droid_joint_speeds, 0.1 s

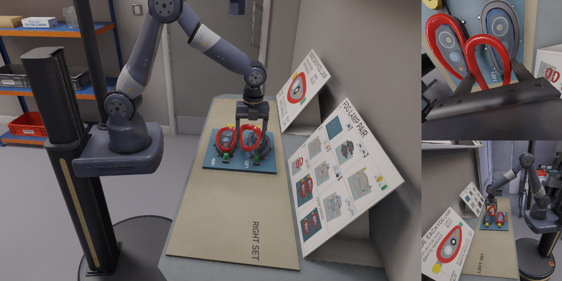R joints 8 35 87 0 57 -91, 510 -64 103, 0 0 -100, 99 -12 0, 82. Torso joints 542. Base. Camera 307 -953 625, 6 85 -52, 100 -7 -1

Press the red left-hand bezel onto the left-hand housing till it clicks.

[-0.31, 0.29, -0.51, -0.07, 0.27, 0.43, 0.37, 0.000, 0.000, 0.000, 0.00]
